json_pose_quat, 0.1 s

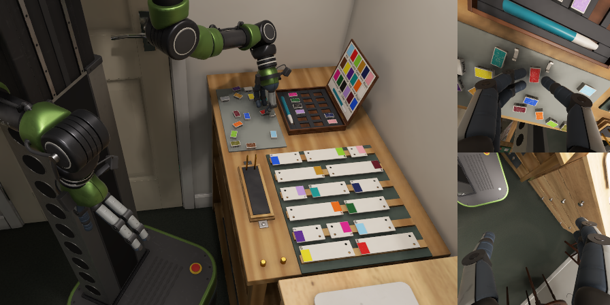R 179 -233 1044, 36 -4 -93, 93 -9 36, 126, tips 0 -75 146, 12 74 147, -12 74 147. L 267 469 858, 0 0 -100, 72 -69 0, 23, tips 0 21 145, 12 -20 147, -12 -19 147. Base. Camera 536 -556 1708, -25 65 -71, 93 38 2
{"right": {"position": [0.179, -0.233, 1.044], "rotation": [0.135, 0.729, 0.660, 0.122], "gripper": 0.126, "thumb": [0.000, -0.075, 0.146], "index": [0.012, 0.074, 0.147], "middle": [-0.012, 0.074, 0.147]}, "left": {"position": [0.267, 0.469, 0.858], "rotation": [0.000, -0.920, -0.392, 0.000], "gripper": 0.023, "thumb": [0.000, 0.021, 0.145], "index": [0.012, -0.020, 0.147], "middle": [-0.012, -0.019, 0.147]}, "base": [0.000, 0.000, 0.000]}

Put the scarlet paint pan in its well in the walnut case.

{"right": {"rotation": [0.135, 0.729, 0.660, 0.121]}, "left": {"position": [0.267, 0.468, 0.846], "rotation": [0.000, -0.921, -0.390, 0.001], "gripper": 0.025, "index": [0.012, -0.021, 0.147], "middle": [-0.012, -0.020, 0.147]}}
